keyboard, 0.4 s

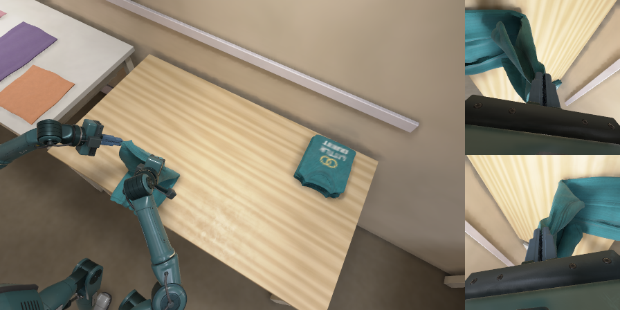R -228 827 384, 1 76 65, -38 61 -70, 3. L -383 818 475, 64 71 28, 38 -61 69, 3. Base. Camera 1844, 3 89 46, 100 -3 0

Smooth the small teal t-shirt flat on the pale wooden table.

R> a15 f13 s28 i4 q1 l1 x1 L> a16 f14 s29 i3 e1 l2 x3
